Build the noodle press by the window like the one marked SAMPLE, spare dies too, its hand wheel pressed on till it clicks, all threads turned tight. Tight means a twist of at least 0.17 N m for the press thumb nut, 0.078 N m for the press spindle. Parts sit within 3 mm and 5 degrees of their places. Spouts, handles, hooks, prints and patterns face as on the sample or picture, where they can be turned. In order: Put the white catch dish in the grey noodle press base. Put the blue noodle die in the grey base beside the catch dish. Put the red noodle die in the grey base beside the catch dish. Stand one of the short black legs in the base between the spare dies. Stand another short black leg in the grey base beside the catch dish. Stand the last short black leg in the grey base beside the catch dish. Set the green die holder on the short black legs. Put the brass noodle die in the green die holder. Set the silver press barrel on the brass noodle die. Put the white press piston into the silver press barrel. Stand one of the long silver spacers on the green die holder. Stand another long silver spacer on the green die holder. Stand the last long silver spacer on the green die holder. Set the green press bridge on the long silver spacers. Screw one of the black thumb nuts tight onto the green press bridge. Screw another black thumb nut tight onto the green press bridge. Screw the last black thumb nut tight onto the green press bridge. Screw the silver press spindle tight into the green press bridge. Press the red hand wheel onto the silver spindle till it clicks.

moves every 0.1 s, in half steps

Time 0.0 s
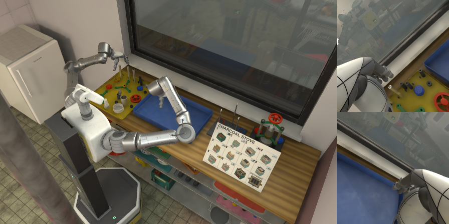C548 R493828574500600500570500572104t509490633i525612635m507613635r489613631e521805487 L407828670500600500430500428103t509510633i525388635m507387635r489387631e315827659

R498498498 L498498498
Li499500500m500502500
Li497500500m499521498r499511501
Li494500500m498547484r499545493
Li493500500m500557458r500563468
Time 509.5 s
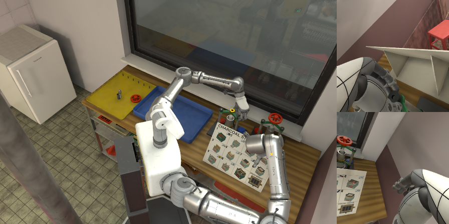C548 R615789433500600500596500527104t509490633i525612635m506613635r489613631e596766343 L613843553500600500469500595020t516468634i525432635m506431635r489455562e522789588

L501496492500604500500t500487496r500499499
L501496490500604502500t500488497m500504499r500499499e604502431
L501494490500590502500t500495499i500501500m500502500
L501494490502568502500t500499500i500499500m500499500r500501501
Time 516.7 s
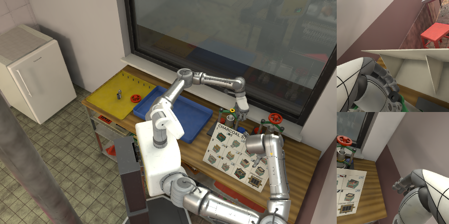C548 R615789433500600500596500527104t509490633i525612635m506613635r489613631e595766343 L613843553500600500478500598020t516467634i525433635m507430635r489455562e525790587

L503496492500610500500t500487496e610506432
L503496490500600502500t500493498i500502499m500503499e598494430
L503496488500578502500t500499500i500501500m500501500r500501501
L501496488500552502500t500501500i500499500m500499500
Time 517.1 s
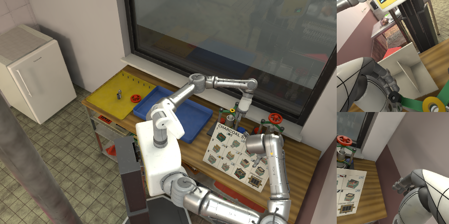C548 R615789433500600500596500527104t509490633i525612635m506613635r489613631e595766343 L613843553500600499545501589021t515469634i526433635m507430635r489455561e542791576

L499496490502526500500
Lt500499500i500499500m500498500
Li500499500m500498500
Lt500500499i500497500m500497500
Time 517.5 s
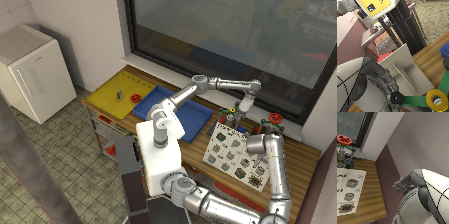C548 R615789432500600500596500527104t509490633i525612635m506613635r489613631e595765343 L614843552500600500555500584026t515472635i526431635m507428635r489455561e545791573

Li500497500m500498500
hold
L498498498500490500500
L498498498500470500500
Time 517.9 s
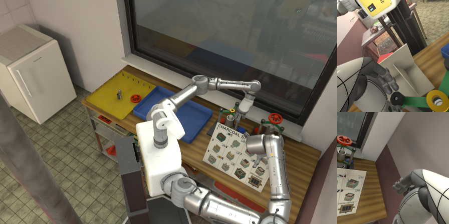C548 R615789432500600500596500527104t509490633i525612635m506613635r489613631e595765343 L614843551500600500553500585030t515473634i526428635m507426635r489455561e544791574

L496498500500444500500t500498500
L496498502500418500500
L494496501500400500500e415496557
L494496501498392500500
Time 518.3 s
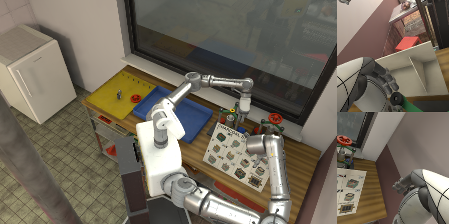C548 R615789432500600500596500527104t509490633i525612635m506613635r489613631e595765343 L614843552499600501501499600030t515474634i526428635m507426635r489455562e532791583

L494498501498392498500t501497500
L496498500498392498500e413478541
L498498498500394498500t500499500
L498498498500398498500
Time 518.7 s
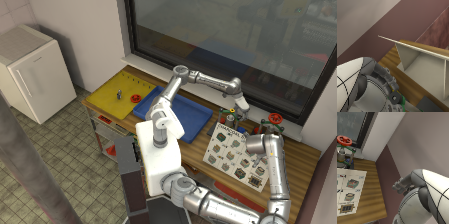C548 R615789433500600500596500527104t509490633i525612635m506613635r489613631e595765343 L614843552498600501431498572028t515471634i526428635m507426635r489455562e514786592

Re502504504 L496500496498402498500e460504514
L496498496498402496500t500501500i500499500r500500502e477540506
L496498496500398498500r500501503
L496498498502396498500t500501500i500498500r500501506
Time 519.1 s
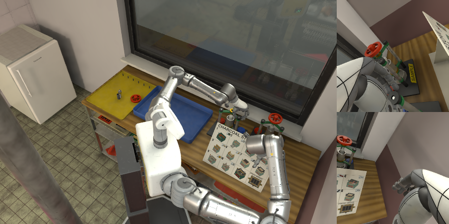C548 R615789433500600500596500527104t509490633i525612635m506613635r489613631e595765343 L613843552498600499400498508029t515472634i526428635m507426635r489456563e508790594

L498498498502398498500t500498500i500500501m500502500r500501508
L500498498502416498500t501495500i500503501m500505500
L500496498502444498500m501500500
L498498498502492500500t500499500i500501500m500501500
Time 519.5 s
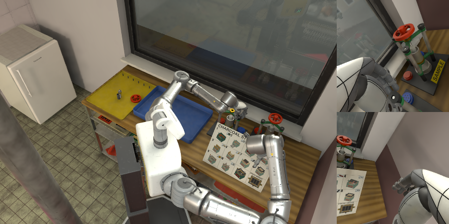C548 R615789432500600500596500527104t509490633i525612635m506613635r489613631e595765343 L614843552500600499413499451024t515469634i526429636m507427636r489457571e516797590

L496498500502536500500t500496499i500501499m500503499r500500499e483484508
L496498502502574500500t500492497i499503498m499505498r500500497
L496498502500596500500t500494498i499502499
L498498500498604500500t500494498i500502499r500500497
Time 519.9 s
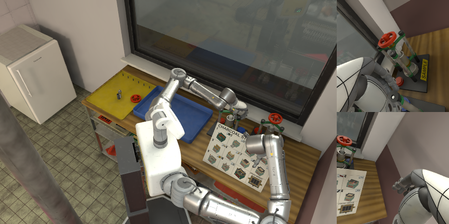C548 R615789433500600500596500527104t509490633i525612635m506613635r489613631e595765343 L613844552499600500400499494021t516467633i525430635m506428635r490457569e510792593

L500496500498602498500t500492498i500503499m500505498r500500497
L500496500498600498500t500490497i500504499r500500497
L502496500498598498500t500489497r500500497
L502496496498600500500t500489497m500505499r500499497
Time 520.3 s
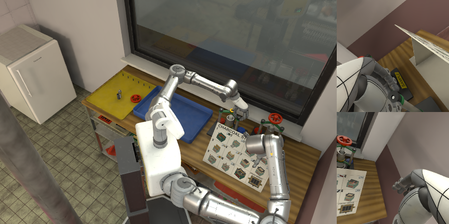C548 R615789432500600500596500527104t509490633i525612635m506613635r489613631e595765343 L613844552499600501422499562020t516467633i526432634m506429634r490457565e511786593

L502496496498604500500t500489497r500499497
L503496494498608500500t500488497
L503496492498608500500t500488497r500499498
L503496492500608500500t500488497
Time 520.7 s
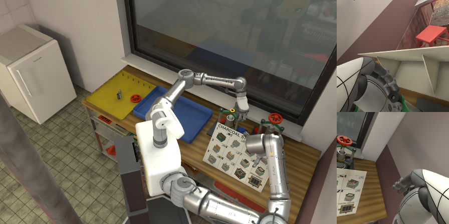C548 R615789433500600500596500527104t509490633i525612635m506613635r489613631e595765343 L613844553500600500486500599020t516468633i526432634m506430635r489455562e527791586

L501496490500608500500t500489497m500503499e610502430
L501496488500592502500t500496499i500501500m500501500
L501494488502568502500t500500499i500499500m500499500r500501501
L499496490502524502500t500500499
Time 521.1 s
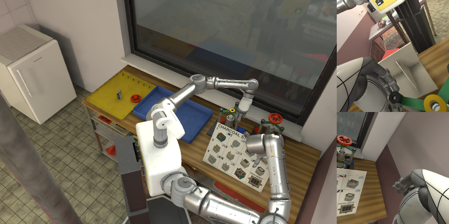C548 R615789433500600500596500527104t509490633i525612635m506613635r489613631e595765343 L614843552500600499548501588022t515470634i526432634m506430635r489455561e543791575

L497496492502478502500t500499500i500499500m500498500
L494498497502436500500t500498500i500498500m500498500
L494496499500408500500t500498500m500498500e428500552
L494498501500396500500t501496499
